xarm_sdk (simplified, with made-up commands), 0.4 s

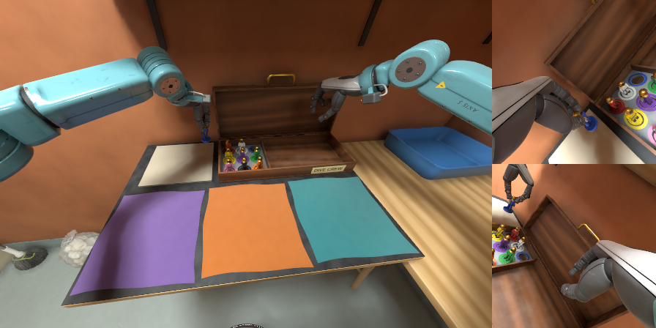R 644 -246 199, 26 15 -96, 83 48 30, 11, tips 15 28 124, 16 65 125, 7 44 74. L 671 109 152, 9 -1 -100, -98 18 -9, 7, tips 16 -36 124, 21 -58 126, 4 -58 124. Base. Head -3 43. Camera 185 -4 426, 73 -4 -68, -5 -100 0
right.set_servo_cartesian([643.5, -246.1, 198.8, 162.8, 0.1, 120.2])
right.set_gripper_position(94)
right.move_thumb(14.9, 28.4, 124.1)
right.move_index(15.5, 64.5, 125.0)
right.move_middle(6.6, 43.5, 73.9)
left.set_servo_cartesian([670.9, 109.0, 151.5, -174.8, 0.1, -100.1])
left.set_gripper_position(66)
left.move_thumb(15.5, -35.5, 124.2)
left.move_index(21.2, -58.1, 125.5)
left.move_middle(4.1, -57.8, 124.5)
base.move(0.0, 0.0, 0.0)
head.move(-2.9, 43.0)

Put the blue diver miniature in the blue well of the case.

right.set_servo_cartesian([643.6, -246.1, 199.0, 162.7, 0.1, 120.2])
right.set_gripper_position(96)
right.move_thumb(14.9, 28.5, 124.1)
right.move_index(15.2, 64.1, 125.0)
right.move_middle(6.6, 43.7, 73.2)
left.set_servo_cartesian([678.0, 35.5, 150.7, -174.7, 0.1, -100.2])
left.set_gripper_position(0)
left.move_thumb(16.9, -42.6, 122.2)
left.move_index(20.2, -51.1, 123.5)
left.move_middle(4.3, -56.6, 123.9)
head.move(-2.9, 42.8)
